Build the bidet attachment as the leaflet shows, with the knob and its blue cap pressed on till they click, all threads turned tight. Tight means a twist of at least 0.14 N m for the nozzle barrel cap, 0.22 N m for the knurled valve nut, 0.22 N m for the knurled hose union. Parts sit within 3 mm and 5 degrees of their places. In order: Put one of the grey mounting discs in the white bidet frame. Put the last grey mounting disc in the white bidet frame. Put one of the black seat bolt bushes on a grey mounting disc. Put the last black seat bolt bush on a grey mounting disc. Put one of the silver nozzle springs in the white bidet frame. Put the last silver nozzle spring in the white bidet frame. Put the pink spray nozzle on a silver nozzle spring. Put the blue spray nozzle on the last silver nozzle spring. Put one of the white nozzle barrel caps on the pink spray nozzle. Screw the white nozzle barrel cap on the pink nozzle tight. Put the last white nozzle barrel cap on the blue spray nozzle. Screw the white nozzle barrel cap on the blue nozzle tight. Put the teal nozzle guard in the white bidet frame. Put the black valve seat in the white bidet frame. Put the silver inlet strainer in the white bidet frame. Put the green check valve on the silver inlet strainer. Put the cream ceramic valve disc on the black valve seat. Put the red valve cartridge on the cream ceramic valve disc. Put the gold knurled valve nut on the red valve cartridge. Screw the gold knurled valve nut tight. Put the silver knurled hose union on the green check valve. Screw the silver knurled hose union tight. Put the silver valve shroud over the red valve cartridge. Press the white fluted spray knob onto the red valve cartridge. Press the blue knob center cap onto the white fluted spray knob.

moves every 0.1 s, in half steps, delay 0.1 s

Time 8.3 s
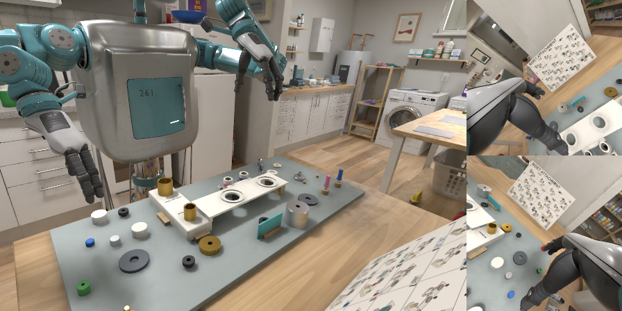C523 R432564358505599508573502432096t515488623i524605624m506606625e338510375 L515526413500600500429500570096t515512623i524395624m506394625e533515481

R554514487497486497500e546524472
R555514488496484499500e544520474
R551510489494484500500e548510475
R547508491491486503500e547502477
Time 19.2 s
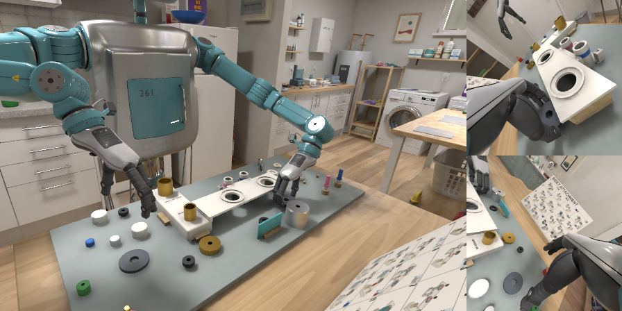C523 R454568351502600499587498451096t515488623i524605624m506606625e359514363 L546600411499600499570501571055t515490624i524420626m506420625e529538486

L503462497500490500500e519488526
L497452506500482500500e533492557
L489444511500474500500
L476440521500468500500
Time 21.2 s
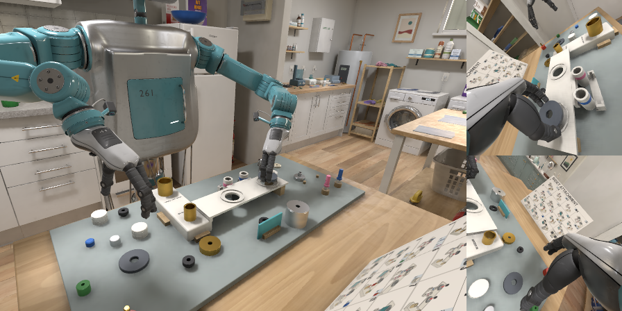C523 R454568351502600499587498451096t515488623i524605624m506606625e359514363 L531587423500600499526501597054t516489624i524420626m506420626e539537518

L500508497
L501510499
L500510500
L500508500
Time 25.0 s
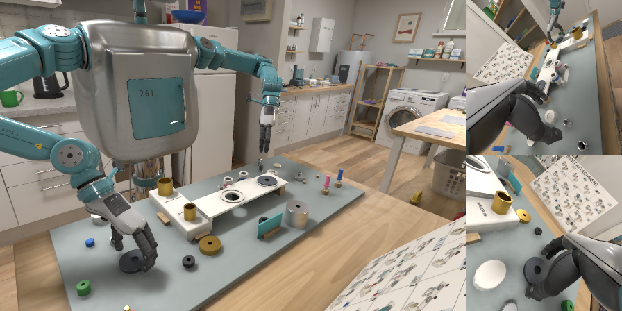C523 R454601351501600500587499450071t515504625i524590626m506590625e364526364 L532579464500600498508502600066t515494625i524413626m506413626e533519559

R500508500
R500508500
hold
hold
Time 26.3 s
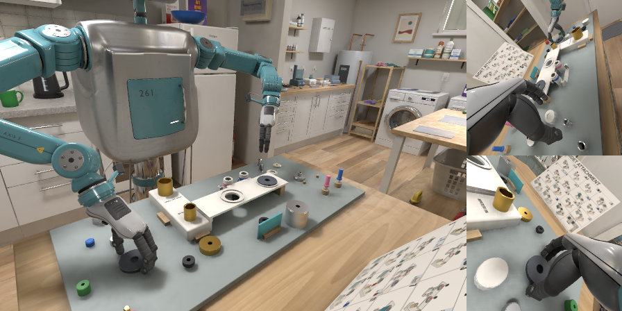C523 R454603351501600500587499450066t515506625i524586626m506586625e365527364 L532579464500600498508502600066t515494625i524413626m506413626e533519559

Rt500504500i500496500
Rt500504500i500496500m501495500
Rt500504500i500495500m501495500
Rt500505500i500495500m500495500
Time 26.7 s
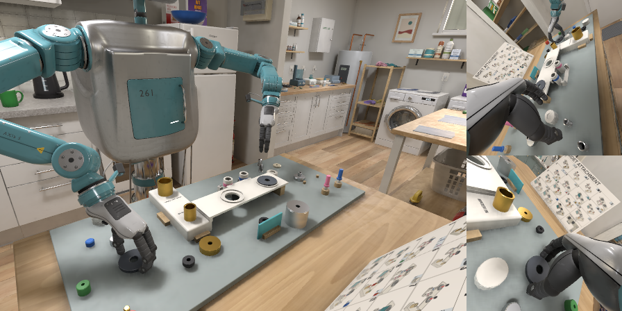C523 R454603351501600500587499450059t515508624i524582626m506582625e365527364 L532579464500600498508502600066t515494625i524413626m506413626e533519559

Rt500500499i500495500m499500500
Rt500502500i500499500m500499500
Rt500506500i500498500m500498500
R500502500i500499499
Rt500507500i500497499m500497499
hold
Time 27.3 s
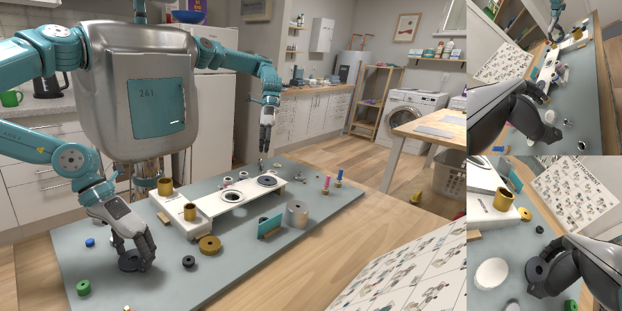C523 R454603351501600500587499450055t515509624i524579625m506579625e365527364 L532579464500600498508502600066t515494625i524413626m506413626e533519559

hold
R500496500m500497500
R500488500
R503474500
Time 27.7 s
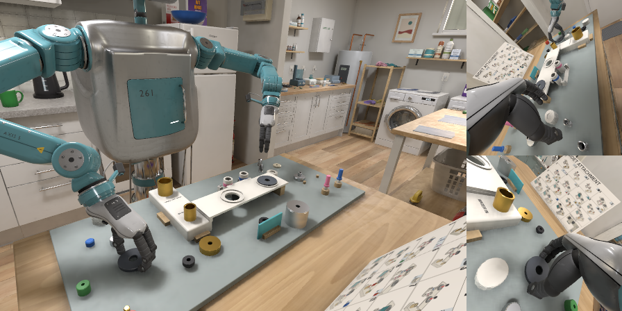C523 R454602351501600500587500450054t515509624i524578625m506579625e365527364 L532579464500600498508502600066t515494625i524413626m506413626e533519559

R506460506500498500500
R518448519
R533442532500498500500
R550444549
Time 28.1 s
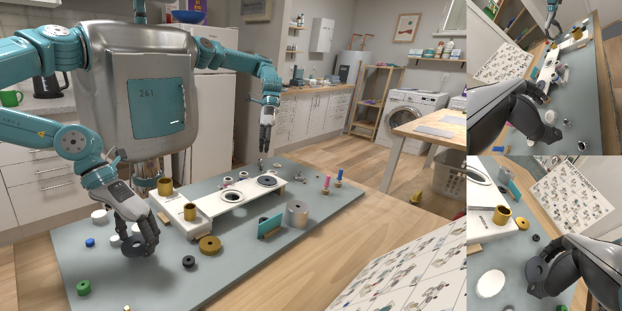C523 R456595353501600500587499451054t515509624i524578625m506579625e364525363 L532579464500600498508502600066t515494625i524413626m506413626e533519559

R564452563500496500500e561498488
R572462572e577502490
R575470575500496500500
R577480576500496500500
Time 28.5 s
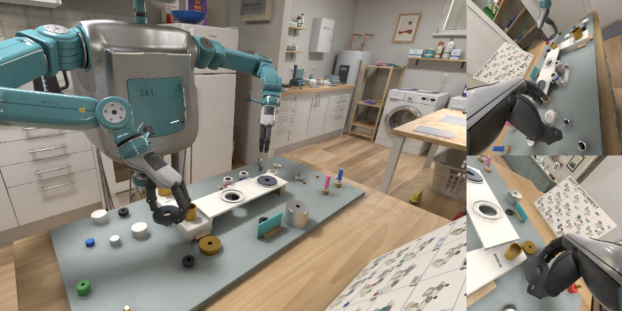C523 R471583367501600500588499453054t515509624i524578625m506579625e376524361 L532579464500600498508502600066t515494625i524413626m506413626e533519559

R577486576500496500500
R578492578500496500500e600514514
R578498578e602512521
R578504578500496500500e597514531
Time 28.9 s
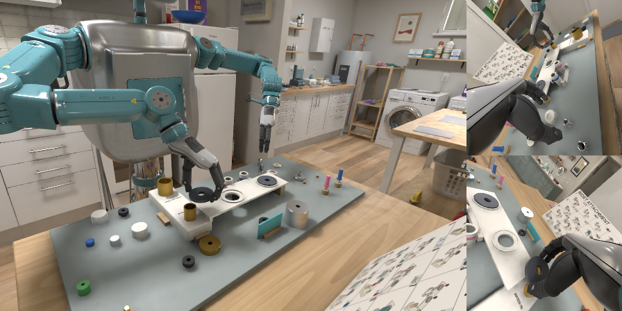C523 R488581384500600500590500456054t515509624i524578625m506579625e397528362 L532579464500600498508502600066t515494625i524413626m506413626e533519559

R574510576t501507500i499497500e590516538
R560520562
R543528545500498500500
R524526524
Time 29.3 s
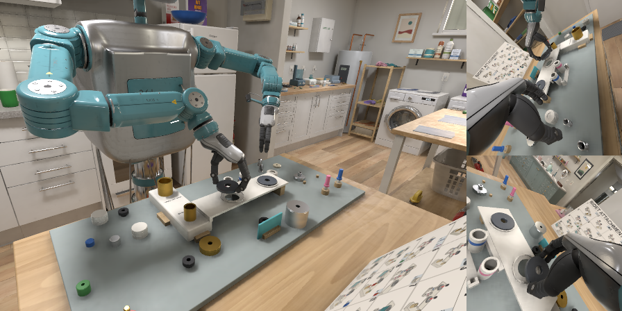C523 R503584399500600500590500457054t515509624i524579625m506579625e416531370 L532579464500600498508502600066t515494625i524413626m506413626e533519559

R508520509
R500510500
hold
hold
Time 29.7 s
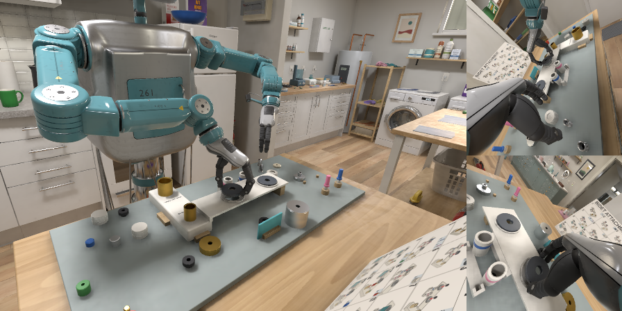C523 R505587401500600500591500458054t515509624i523579625m506579625e420534373 L532579464500600498508502600066t515494625i524413626m506413626e533519559

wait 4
R501502499
R503504497499500499500
R503508497
R501510499
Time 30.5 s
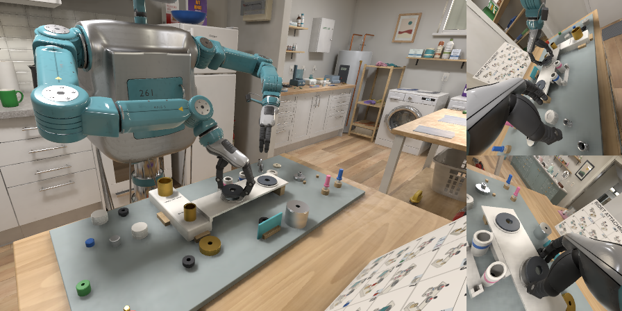C523 R505588400501600499591499458054t515509624i523579625m506579625e419534373 L532579464500600498508502600066t515494625i524413626m506413626e533519559

R500510500
R500510500
hold
R500502500
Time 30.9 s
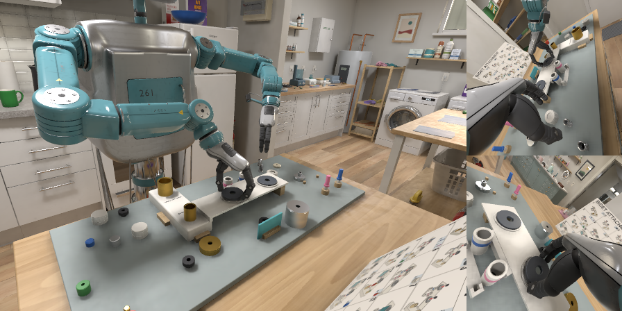C523 R505590400501600499591499458054t515509624i523579625m506579625e419535373 L532579464500600498508502600066t515494625i524413626m506413626e533519559

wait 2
Rt500504500i500498500m500498499
Rt500501500i500499500m500499500
Rt500499500i500501500m500501500
Rt500499500i500502500m500502500
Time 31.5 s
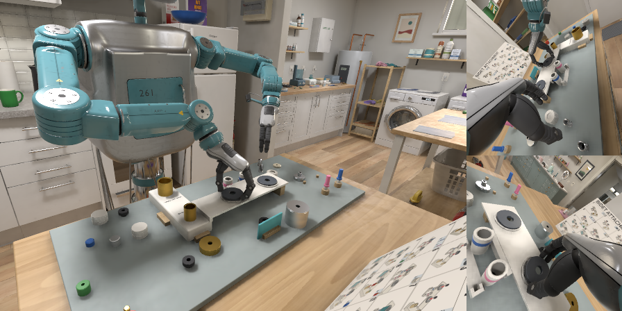C523 R505590400501600499591499458055t515509624i524579625m506579625e419536373 L532579464500600498508502600066t515494625i524413626m506413626e533519559

Rt500498500i500502500m500502500
Rt500497500i500503500m500503500
Rt500496500i500507500m500507500
Rt500499500
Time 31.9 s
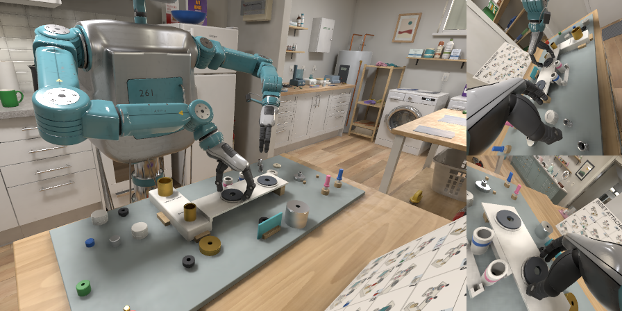C523 R505590400501600499591499458060t515506624i524582625m506582625e419536373 L532579464500600498508502600066t515494625i524413626m506413626e533519559

hold
hold
Rt500501500
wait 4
R500496500
R500490500
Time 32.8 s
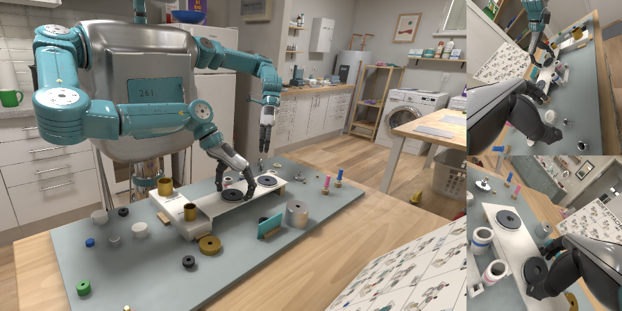C523 R505590400501600499591499458066t515506624i524587625m506587625e419536373 L532579464500600498508502600066t515494625i524413626m506413626e533519559

R499480496
R495472486500498500500
R484472466500496500500
R475474443500494500500e457472467
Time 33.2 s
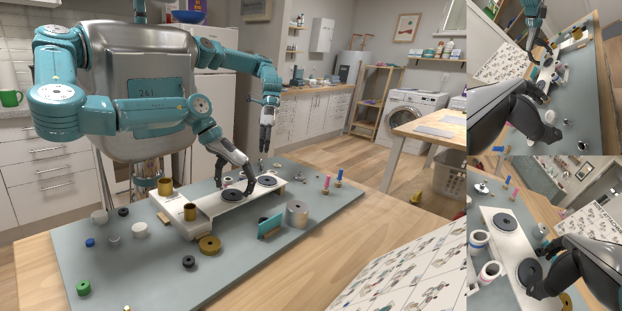C523 R504585398501600499591499459066t515506624i524587625m506587625e418534372 L532579464500600498508502600066t515494625i524413626m506413626e533519559

R467480423501492499500e441470462
R460490413501492499500e431476466
R459496409500492500500
R458502407499492499500
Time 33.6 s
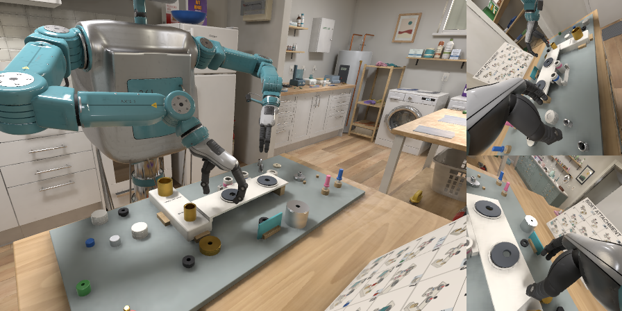C523 R498582383502600500593498464066t515506624i524587625m506587625e406528365 L532579464500600498508502600066t515494625i524413626m506413626e533519559

R459510409499492499500
R460518410500492500500
R462530412500492500500
R464538420500492500500
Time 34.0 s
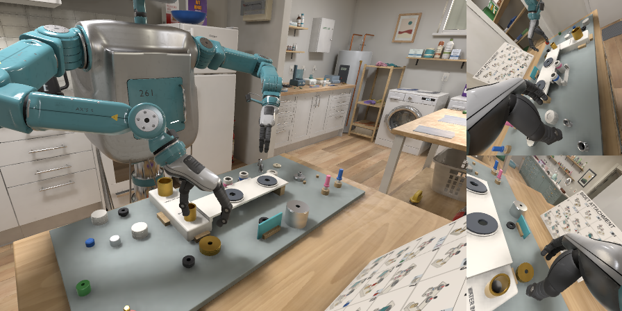C523 R488585361502600499595498470066t515506624i524587625m506587625e393526361 L532579464500600498508502600066t515494625i524413626m506413626e533519559

R474546442500494500500e480504500
R485546464499496499500e493508501
R493534484 L500500500
R497520497500498500500
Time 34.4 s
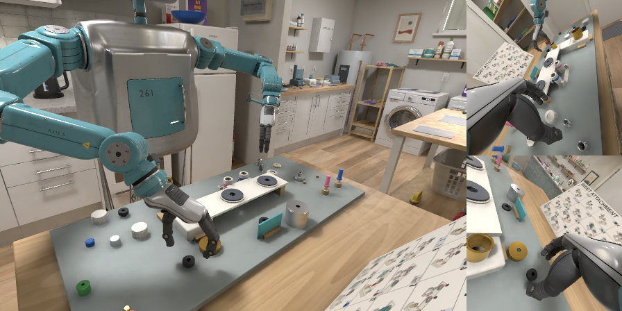C523 R483594350503600499597497474066t515506624i524587625m506587625e388527361 L532579464500600498508502600066t515494625i524413626m506413626e533519559

R500510500
hold
R500500500
hold
hold
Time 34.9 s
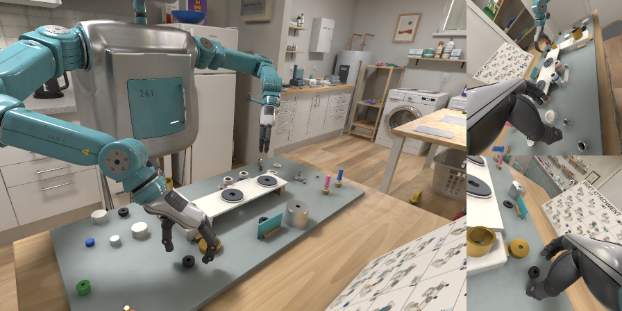C523 R483596350503600499597497475066t515506624i524587625m506587625e388528361 L532579464500600498508502600066t515494625i524413626m506413626e533519559

R500508500t500503500i500496500m500497500
R500516500t500509500i500491500m500491500
R500518500t500512500i500488500m500488500
R500514500t500511500i500490500m500489500
R500512500t500503500i500499500m500499500
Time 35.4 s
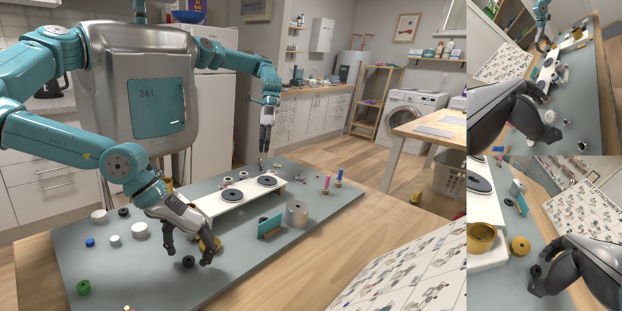C523 R482599350503600499597497475051t515513624i524579625m506580625e389529362 L532579464500600498508502600066t515494625i524413626m506413626e533519559

R500512500t500499500i500499500m500498500
R501510501t500499500
R501506501t500503500i500497500m500496500
R500502500t500502500i500498500m500498500
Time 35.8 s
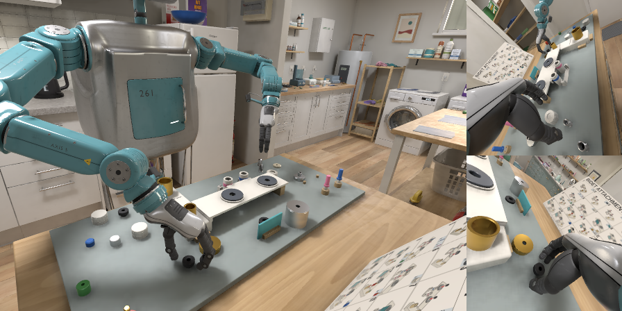C523 R482601350503600499597497475045t515516625i524576625m506576625e389531362 L532579464500600498508502600066t515494625i524413626m506413626e533519559

Rt500502500i500499500
Rt500506499i500497500m500497499
Rt500502500i500499500m500499500
Ri500498500m500498500
Rt500504500i500495500m500496500
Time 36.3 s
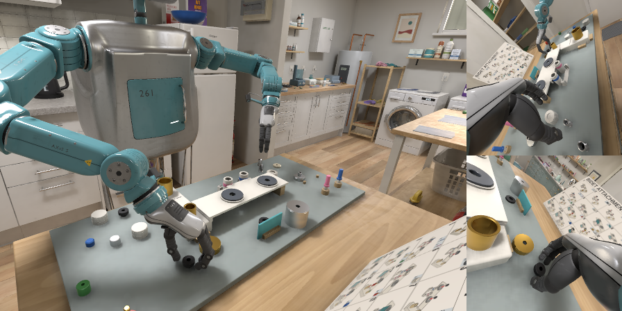C523 R483601350503600499597497475036t515521624i524572625m506572625e389531362 L532579464500600498508502600066t515494625i524413626m506413626e533519559

Rm500495500
Ri500495500m500495500
Rt500504500i500495500m500496500
Ri500495500m500495500
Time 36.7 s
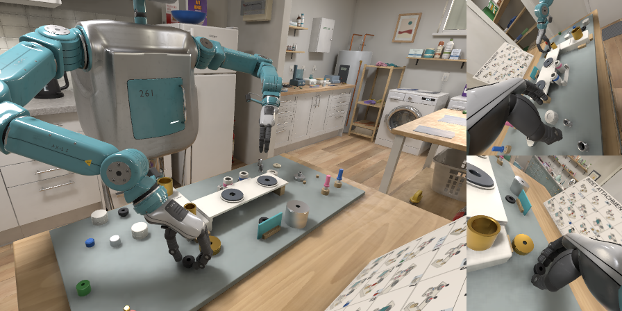C523 R483601350503600499597497475027t516525624i524567625m506567625e389531362 L532579464500600498508502600066t515494625i524413626m506413626e533519559

Rt500503500i500495500m500495500
Rt500504500i500495500m500495500
Rt500499500i500495500m500501500
Rt500503499i500499499m500499499
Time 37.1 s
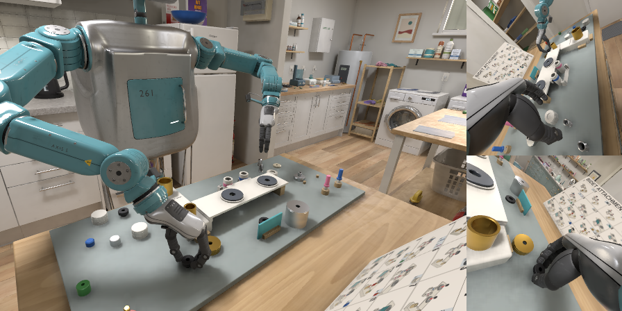C523 R483601350503600499597497475021t516527624i524562626m506563626e389531362 L532579464500600498508502600066t515494625i524413626m506413626e533519559

Rt500508498i499498499m500497499
hold
R500498500t500506499
R500486500i500497499m500497499
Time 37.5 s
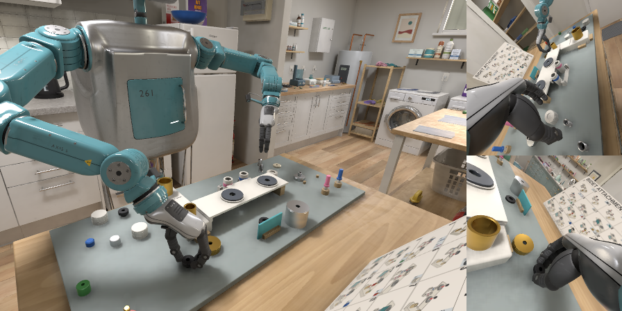C523 R483601350503600499597497475019t515528624i523562626m506563626e389531362 L532579464500600498508502600066t515494625i524413626m506413626e533519559

R503472503500496500500
R510458519500486500500
R516450537500476500500t501506499
R525450560500468500500
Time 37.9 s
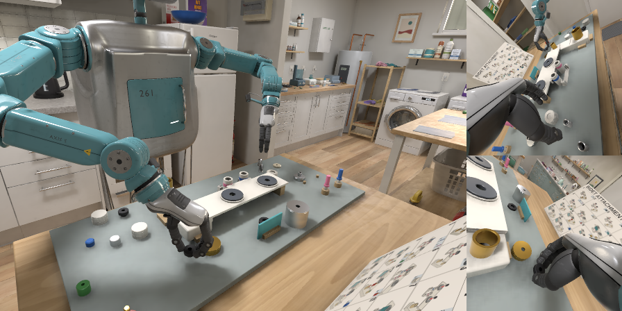C523 R483596352503600499598497480019t515528624i524562625m506563625e389528362 L532579464500600498508502600066t515494625i524413626m506413626e533519559

R533456577501464499500
R537462587501464501500e537482501
R538470591501462501500e545484504
R541476594500462500500t501507498m500496498
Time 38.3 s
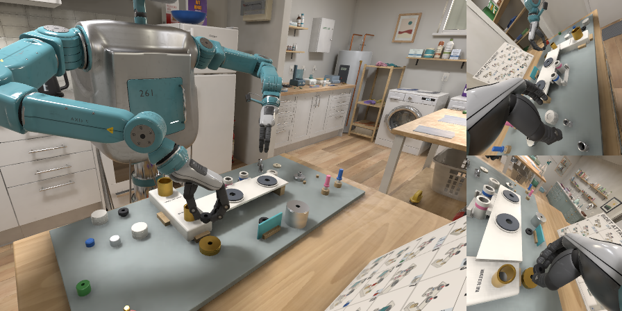C523 R491585370503600500600497509019t515528624i524562625m507563625e394524361 L532579464500600498508502600066t515494625i524413626m506413626e533519559

R541484594500462500500
R541490594500462500500i499497499
R540496590501464499500
R533504577503470500500
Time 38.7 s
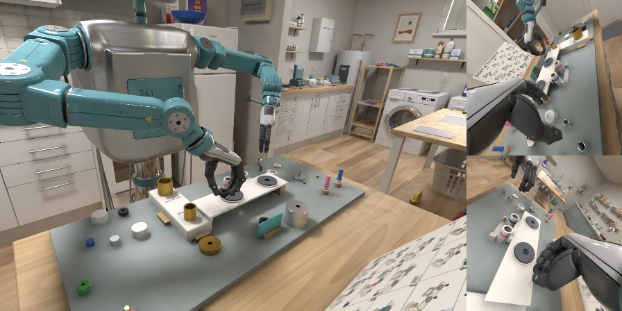C523 R500582390503600501593497537019t516528624i524562625m507562625e406524364 L532579464500600498508502600066t515494625i524413626m506413626e533519559

R525512557500476500500
R514518531500486500500
R503518511t501508499e510504504
R500510503501498499500
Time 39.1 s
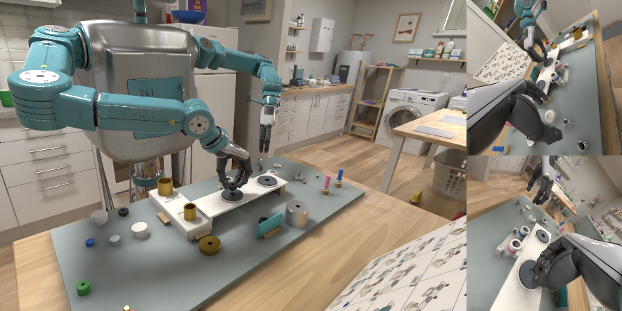C523 R505585400502600502587497550019t516528624i524562625m507562625e415527368 L532579464500600498508502600066t515494625i524413626m506413626e533519559

hold
R501500499500500500500
hold
hold
hold
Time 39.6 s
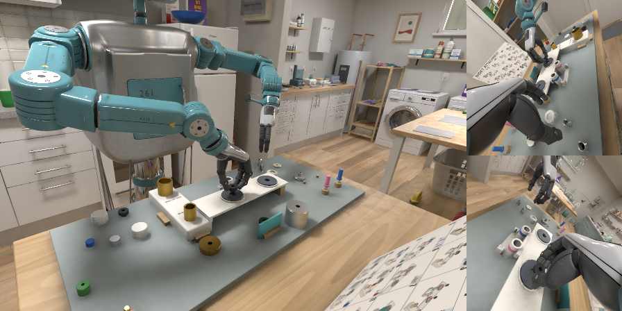C523 R505586401503600502586497550019t516528625i524562625m507562625e415527368 L532579464500600498508502600066t515494625i524413626m506413626e533519559

hold
R499502499
R499506499
R499508499
R500508500
R500508500
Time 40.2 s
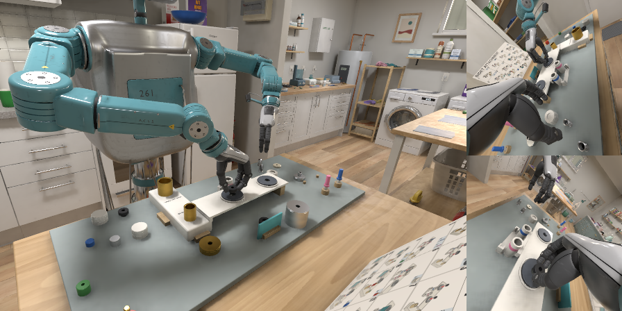C523 R505587400503600502586497550019t516528625i524562625m507562625e415527368 L532579464500600498508502600066t515494625i524413626m506413626e533519559

R500508500
R500506500
R500506500
hold
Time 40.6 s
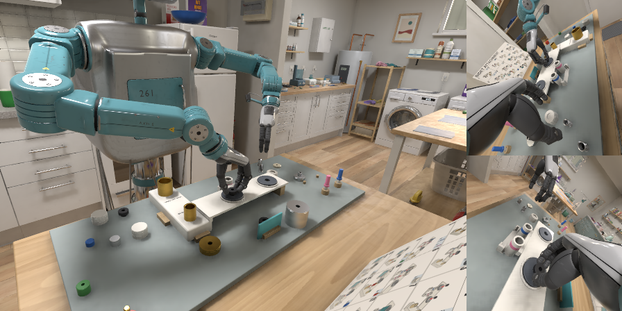C523 R505588400503600502586497550019t516528625i524562625m507562625e415528368 L532579464500600498508502600066t515494625i524413626m506413626e533519559

R500504500
hold
R500502500
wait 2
Rt500504499i500498500m500498500
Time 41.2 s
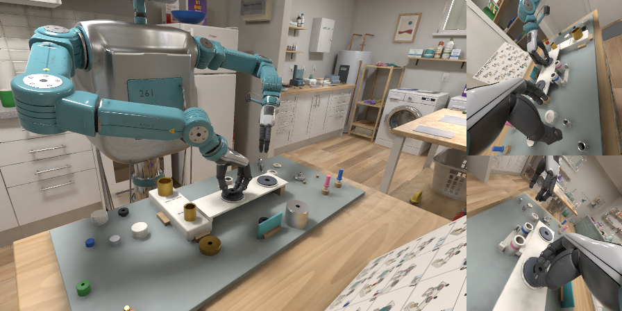C523 R505589400503600502586497550019t516528625i524562625m507562625e415529368 L532579464500600498508502600066t515494625i524413626m506413626e533519559

Rt500499500i500499500m500499500
Ri500501500m500501500
Rt500498500i500502500m500502500
Rt500498500i500503500m500503500
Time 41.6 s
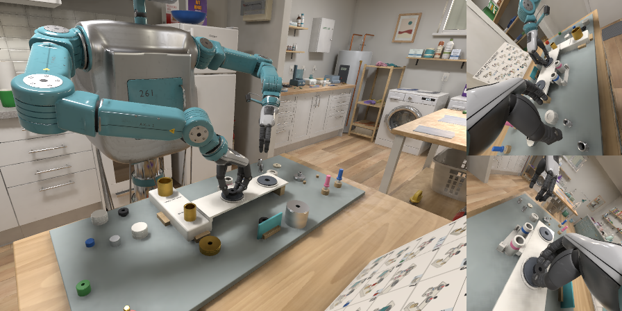C523 R505589400503600502586497550021t516527625i524563626m507563625e415529368 L532579464500600498508502600066t515494625i524413626m506413626e533519559

Rt500497500i500503500m500503500
Rt500491500i500508500m500508500
Rt500491500i500508500
Rt499491500m500506500
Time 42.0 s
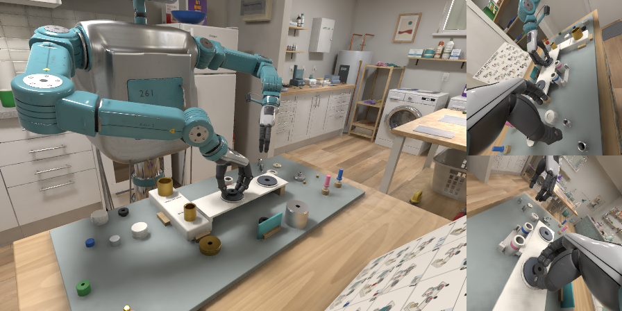C523 R505589400503600502586497550032t516522625i524569626m507569625e415529368 L532579464500600498508502600066t515494625i524413626m506413626e533519559

Rt499496500
Rt500501500
Rt500503500
Rt500503500
Rt500502500
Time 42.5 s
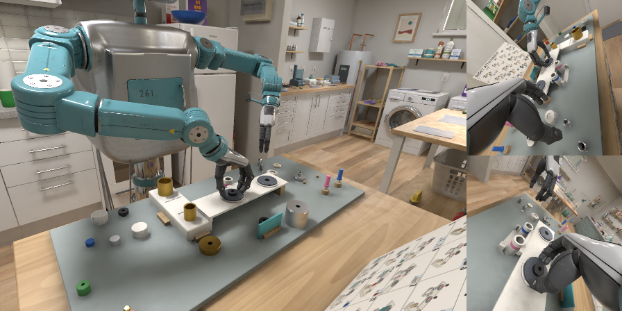C523 R505589400503600502586497550039t515519625i524573626m507573626e415529368 L532579464500600498508502600066t515494625i524413626m506413626e533519559

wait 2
R500496500
R500494500
R500486500
R500474500
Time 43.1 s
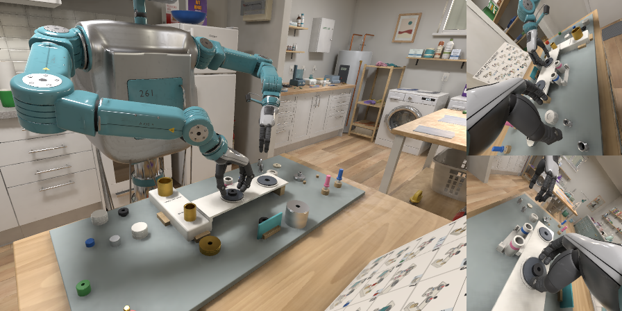C523 R505588400503600502586497550038t515520625i524573626m507573626e415528368 L532579464500600498508502600066t515494625i524413626m506413626e533519559

R489462500500498500500
R470454495500492500500
R444456491500486500500
R418468487500484500500
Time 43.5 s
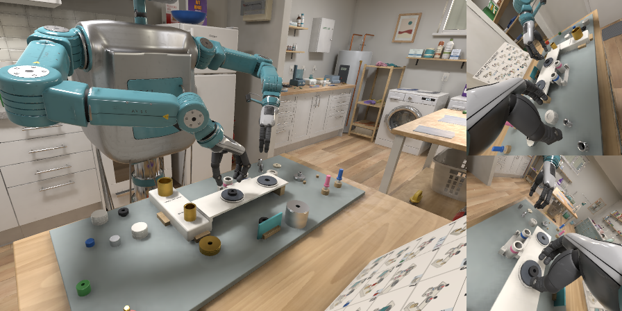C523 R500579400503600502584496554038t515520625i524573626m507573626e412525366 L532579464500600498508502600066t515494625i524413626m506413626e533519559

R404480484501482501500e416484473
R398490484501480501500e413486479
R397498486501480501500
R396504484500480503500
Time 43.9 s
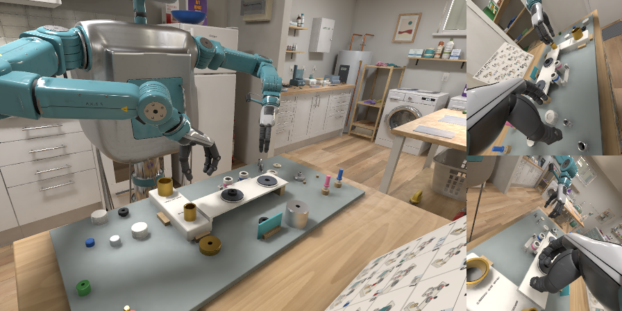C523 R479576397503600502576496565038t515520625i524573626m507573626e395522361 L532579464500600498508502600066t515494625i524413626m506413626e533519559

R397508483500480503500
R398512484501480501500
R400518486500480500500
R400526486500480500500
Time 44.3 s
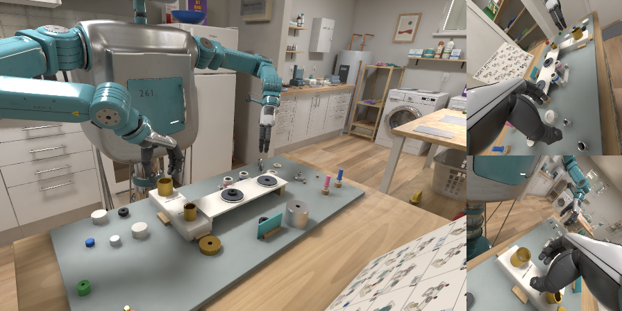C523 R457577393503600502566496575038t515520625i524573626m507573626e375521360 L532579464500600498508502600066t515494625i524413626m506413626e533519559

R404538484500480503500
R411550486500480503500
R431558489501482501500
R458560494501486501500e487508507
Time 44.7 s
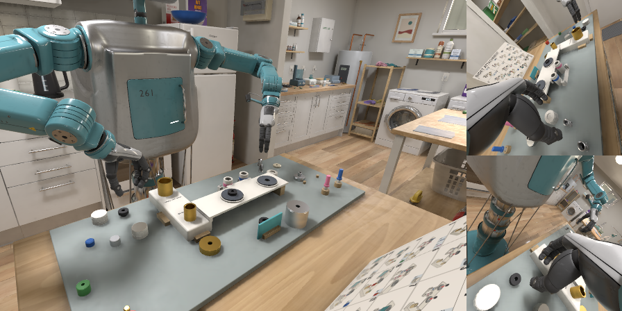C523 R437586391502600502554497584038t515520625i524573626m507573626e359521364 L532579464500600498508502600066t515494625i524413626m506413626e533519559

R482548498e503506500
R494532500499496501500
R500518500
hold
